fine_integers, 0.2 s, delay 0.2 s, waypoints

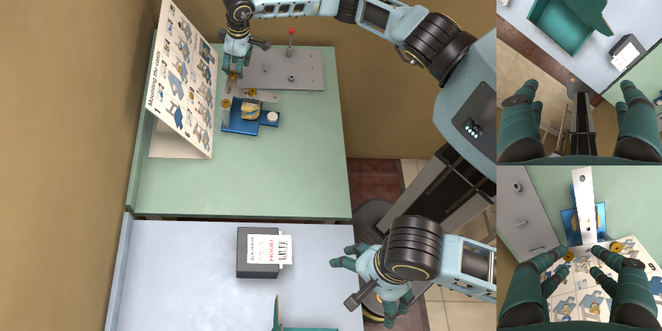R 295 -626 205, 2 0 -100, 85 53 2, 33, tips 19 -24 131, 19 25 131, -19 24 131, -19 -24 131. L 518 32 386, 0 0 -100, 0 -100 0, 112, tips 19 66 131, 19 -66 131, -19 -66 131, -19 66 131. Camera 799 17 1139, -31 -35 -88, -78 63 2
29548,-62590,20523,15105,27400,171,3255,1876,-2424,13055,1857,2451,13082,-1857,2394,13073,-1857,-2410,13095,51842,3205,38600,-31404,3,41,11170,1857,6610,13104,1857,-6608,13104,-1857,-6608,13104,-1857,6613,13102

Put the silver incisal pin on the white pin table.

16874,-66086,20681,10644,29519,-43,3225,1880,-2410,13051,1857,2423,13076,-1857,2312,13012,-1857,-2288,13035,51922,3235,38561,-31397,-205,28,11170,1857,6610,13104,1857,-6608,13104,-1857,-6608,13104,-1857,6613,13102
